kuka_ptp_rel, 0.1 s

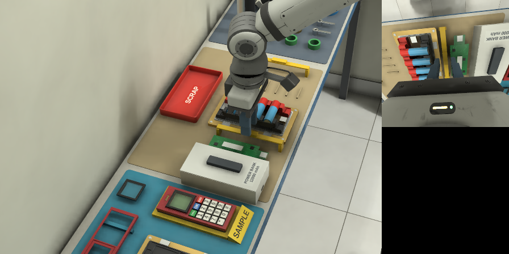R joints -11 30 94 0 57 16, 606 111 52, -1 0 -100, 9 100 0, 26. Torso joints 353. Camera 387 948 896, 28 -66 -70, -95 -32 -7

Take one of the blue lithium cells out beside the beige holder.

PTP_REL {A1 0.00, A2 -0.05, A3 -0.03, A4 0.00, A5 0.08, A6 0.00}
